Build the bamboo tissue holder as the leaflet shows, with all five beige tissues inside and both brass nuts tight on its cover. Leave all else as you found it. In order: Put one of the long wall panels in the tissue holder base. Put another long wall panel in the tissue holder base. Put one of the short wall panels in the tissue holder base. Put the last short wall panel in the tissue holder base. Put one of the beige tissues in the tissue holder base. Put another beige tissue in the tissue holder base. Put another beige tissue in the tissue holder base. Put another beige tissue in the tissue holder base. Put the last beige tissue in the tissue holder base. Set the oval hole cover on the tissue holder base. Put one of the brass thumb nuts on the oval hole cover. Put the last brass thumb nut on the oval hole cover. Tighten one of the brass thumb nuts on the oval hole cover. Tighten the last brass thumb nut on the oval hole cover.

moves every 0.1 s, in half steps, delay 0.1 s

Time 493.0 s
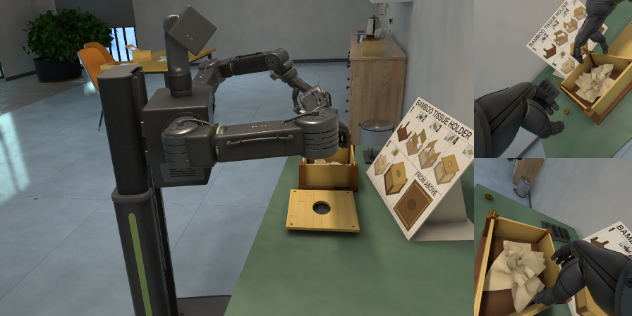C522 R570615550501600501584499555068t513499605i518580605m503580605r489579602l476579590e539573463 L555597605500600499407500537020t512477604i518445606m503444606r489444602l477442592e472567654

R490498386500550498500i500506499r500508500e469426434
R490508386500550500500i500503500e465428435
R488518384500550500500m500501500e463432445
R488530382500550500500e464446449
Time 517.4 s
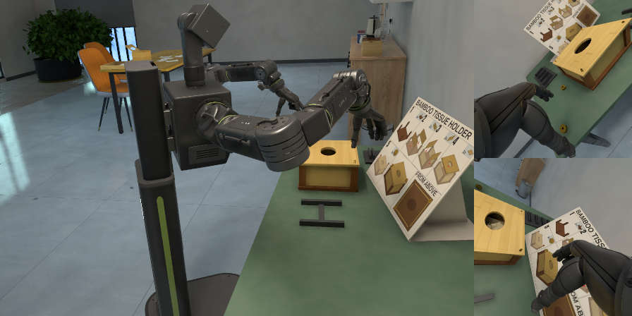C522 R582597513500600500578500563081t513493604i517586605m503586606r489586603l477586587e517569442 L546610627500600500409500541081t513510603i520411604m505410605r491466555l482467551e469577687

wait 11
L516510489500504500500t500492501i500505501m500503500
L536520478500510500500t500486501i500510501m500509500
L566538461500518500500t500484501i500513500m500513500
L589550447500524500500t500486500i500512500m500513500
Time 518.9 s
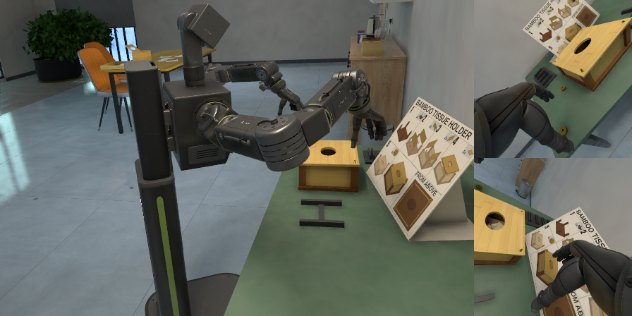C522 R582597513500600500578499563081t513493604i517586605m503586606r489586603l477586587e517569442 L548611626500600500410500543076t513503604i520416605m505414605r491466555l482467551e472577686

L603560435500526498500t500486500i500511500m500512500
L610562430500528498500t500494500i500513500m500512500
L612564428500530498500t500494500m500512500
L612566430500530498500t500496500i500505500m500505500e611534426
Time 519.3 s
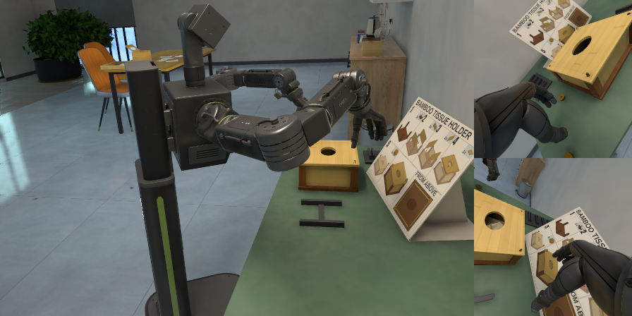C522 R582597513500600500578500563081t513493604i517586605m503586606r489586603l477586587e517569442 L563620617499600500416499554044t513487604i520432605m505430605r491466555l482468551e488581680

L605570435501528496500i500502500m500505500e601536422
L592574441499524496500t500499500i500501500m500501500l500500499e584538426
L564570459t500495499i500504499m500504499r500500499l500500498
L534558478t500500501i500501500m500501500r501500500l501500500
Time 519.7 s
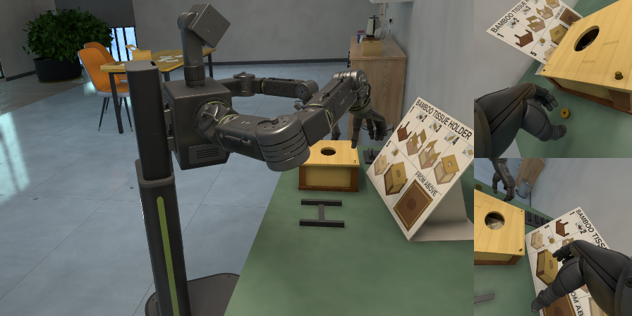C522 R582597513500600500578500563081t513493604i517586605m503586606r489586603l477586587e517569441 L580630607499600500425499567034t513484604i520438605m505437605r491466555l482467550e505586669

L514538492500504498500t500496500i500502500m500502500r500500499l501500500
L502520498t500501501i500499501m500499501r500500501
Lt500501500i500499500
L498502500500500498500
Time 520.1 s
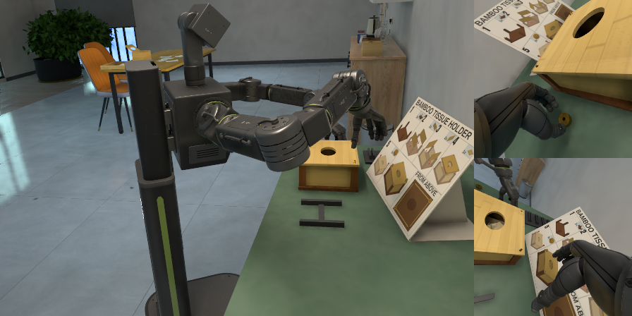C522 R582597513500600500578500563081t513493604i517586605m503586606r489586603l477586587e517569441 L584638604500600500428500569029t513481605i520440605m505439605r492466555l482468550e509590665

hold
hold
L500512502
L500524502t500498500i500502500m500502500
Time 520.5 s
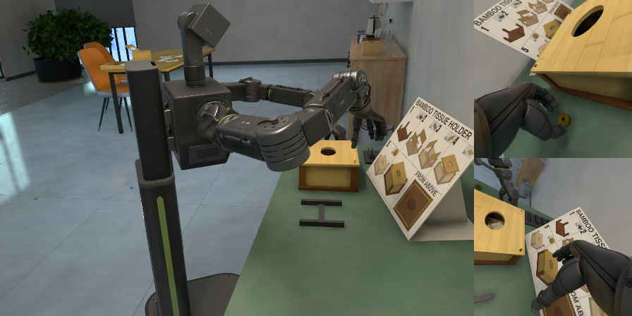C522 R582597512500600500578500563081t513493604i517586605m503586606r489586603l477586587e517569441 L585638604500600500428500569032t513483605i520438605m505438606r492466556l482467550e509590665

L500534502t500494499m500503499r500500499
L500536502t500498500i500501500m500502500r500500499
L498528502i500501500r499500500
Lr500500501
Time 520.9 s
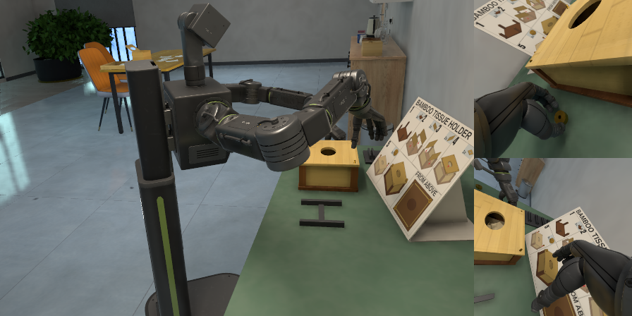C522 R582597513500600500578500563081t513493604i517586605m503586606r489586603l477586587e517569441 L585643604500600500428500570027t513479604i520440605m505440605r492466555l482467550e509592664

hold
Lt500497500i500502500m500503500
Lt500495500i500504500m500506500
Lt500495500i500504500
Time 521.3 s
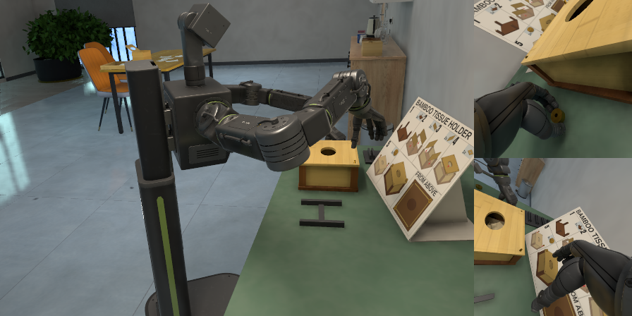C522 R582597513500600500578500563081t513493604i517586605m503586606r489586603l477586587e517569441 L585645604500600500428500569025t513479605i520442605m505442606r492466556l482467550e509593664

Lt500495500i500504500m500505500
Lt500497499i500501500m500502499r500500499
Lt501489497i499504499m500505498r500500498l500499499
Lt502481494i499508498m500509496r500500497l500500498
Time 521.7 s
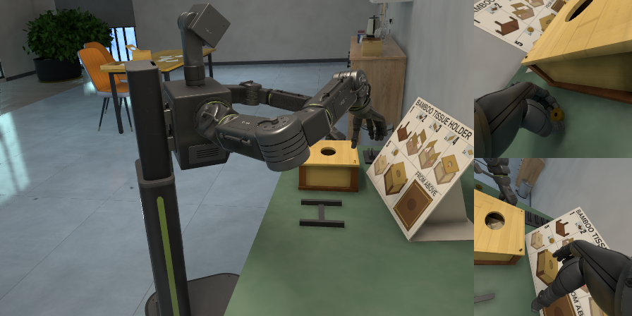C522 R582597512500600500578500563081t513493604i517586605m503586606r489586603l477586587e517569441 L585645604500600500428500569020t513477605i520444605m505445606r492466556l482467550e509593664

Lt502479493i499510497m500510496
Li499511497m500511495r500500497l501500498
Ll501500498
Lr500500498
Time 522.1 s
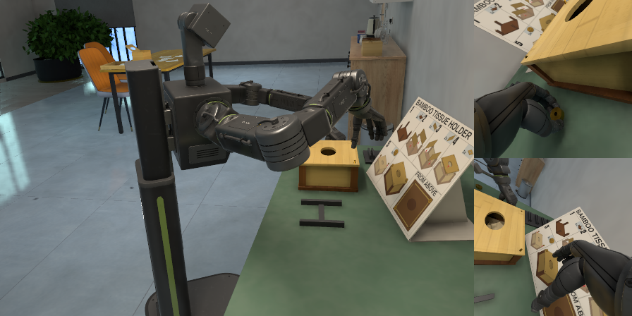C522 R582597513500600500578500563081t513493604i517586605m503586606r489586603l477586587e517569441 L585645604500600500428500569017t513475604i520445605m505446605r492466552l483467547e508593664

Lr500500498l500500498
hold
Lt502480493r500500498l500500498
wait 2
Lr500499499l500499499
hold
L498498502
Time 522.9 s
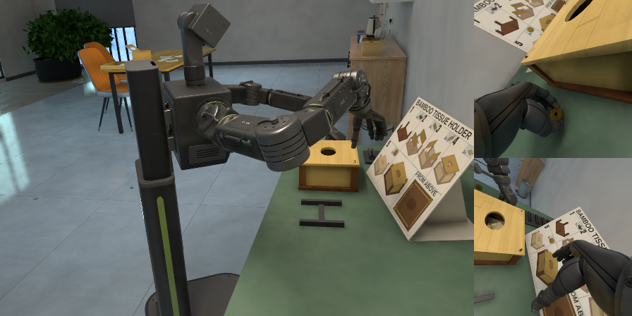C522 R582597513500600500578500563081t513493604i517586605m503586606r489586603l477586587e517569441 L585645604500600500428500569017t513475604i521445605m506446605r492466548l482466544e509593664

hold
Lm499510496r499499499l500499499
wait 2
Ri501501500
Rt500499500m501501500r500493500l500498501
Rt500498499i502502499m501502499r500472496l501483505 L498500502r500499499
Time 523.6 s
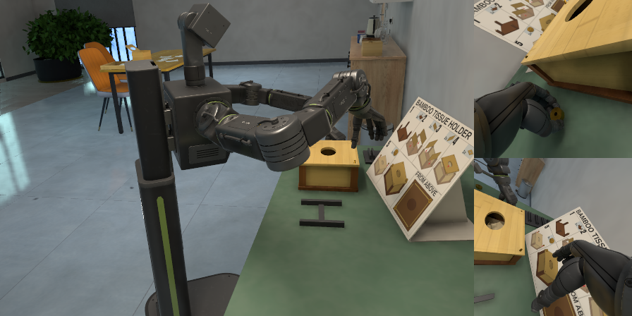C522 R582597513500600500578500563081t513493604i517586605m503586606r489586603l477586587e517569441 L585645604500600500428500569017t513475604i521445605m505447605r491465548l482465543e508593664

Rt500497499i502503499m502503499r502450474l504458497
Rm502503500r502457458l506450475
Rr502477462l504467460
Rl502488469
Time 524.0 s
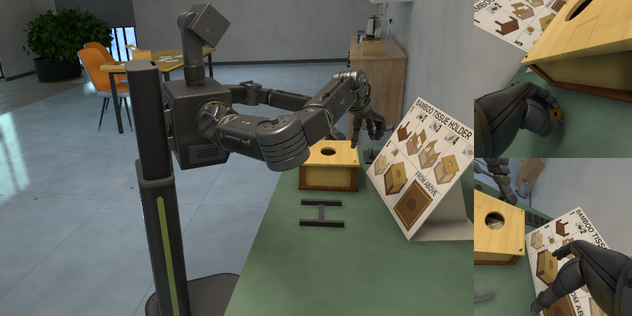C522 R582597513500600500578500563081t513490604i520587605m505589605r491538579l480544584e517569441 L585645604500600500428500569017t513475604i521445605m505447605r491464547l482465543e508593664

Rl500500484
Rr500500498
Rr500500498 L498486502
L498466502
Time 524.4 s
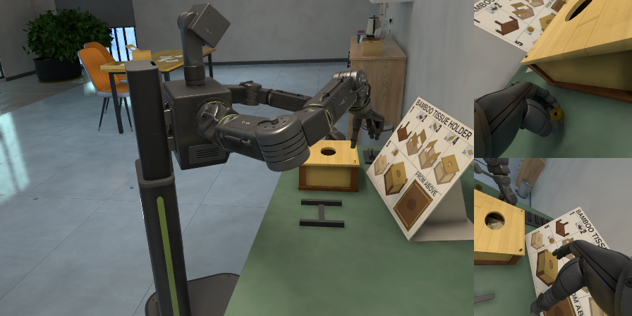C522 R582597513500600500578500563081t513490603i520588605m505590605r491533559l482532551e517569441 L585645604500600500428500569017t513475604i521445605m505447605r491464547l482465543e508593664

Rr500500498 L498436502
L500402500e503450507
L490384510500496500500i498511496m500509497
L477380528500490500500
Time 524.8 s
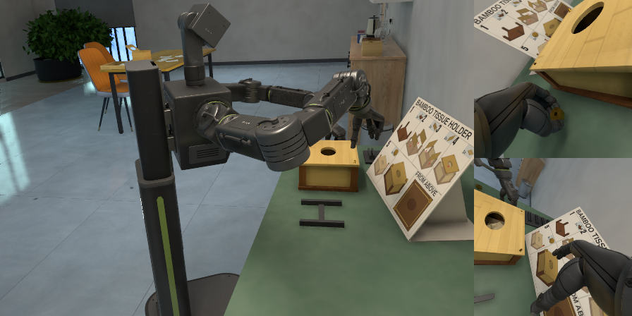C522 R582597513500600500578500563081t513490603i520588605m505590605r491533557l482533551e517570441 L585635605500600500428500569017t513475604i521445605m505447605r491464547l482465543e508587665

Rr500501499 L456396551500482500500
L438416576500476500500
L425434592500470502500
L419446601500468502500
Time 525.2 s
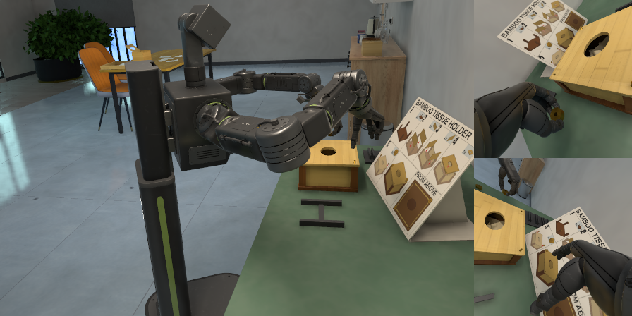C522 R582597512500600500578500563081t513490603i520588605m505590605r491534556l482533551e517570442 L580621611501600500423501564017t513475604i520445605m505447605r491464547l482465543e503581671

L416450605500466502500e393476562
L416452605500466502500e391480556
L414452605500466502500e386478549
L414452605500466502500
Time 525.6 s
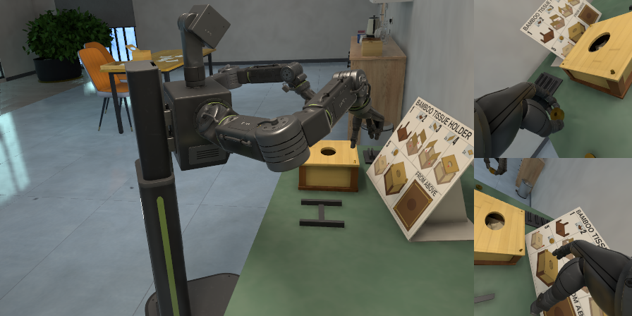C522 R582597513500600500578500563081t513490603i520588605m505590605r491534556l482533551e517570442 L568612626501600500413501549017t513475604i520445605m505447605r491464547l482465543e487578681

L414454605500466502500
L414452605500466502500
L416452605500466502500
L416452607500466502500
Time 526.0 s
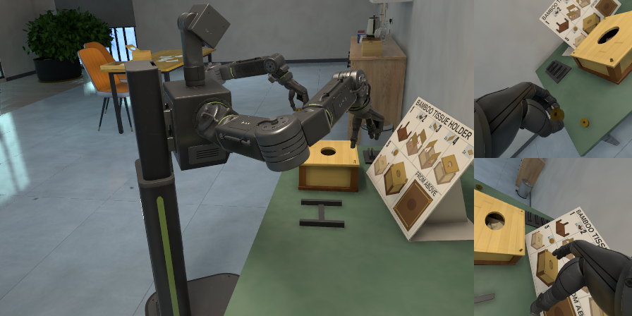C522 R582597513500600500578500563081t513490603i520588605m505590605r491534556l482533551e517569442 L553604644501600500405501531017t513475604i520445605m505447605r491464547l482465543e464575687

L422456598500470502500
L433464582502474500500
L451474558502482500500
L469484535
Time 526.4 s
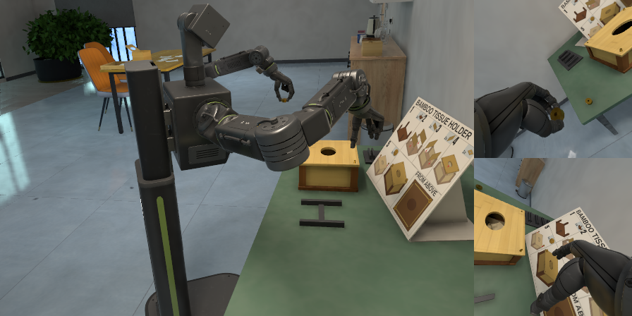C522 R582597513500600500578500563081t513490603i520588605m505590605r491534556l482533551e517569442 L543598657501600499401501517017t513475604i520445605m505447605r491464547l482465543e453576688

L485492516500494502500
hold
hold
hold
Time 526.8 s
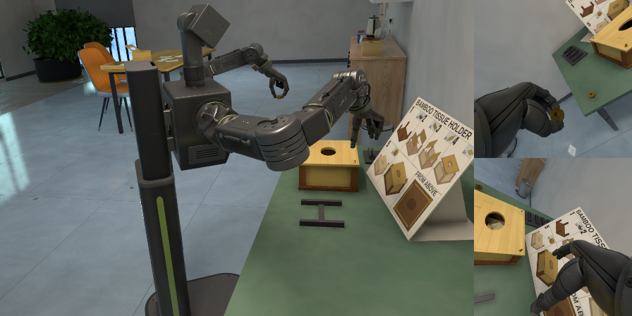C522 R582597513500600500578500563081t513490603i520588605m505590605r491534556l482533551e517569442 L539596662500600499401500511017t513475604i520445605m505447605r491464547l482465543e449576688

B500501499
B503508493
B508520482
B514533470
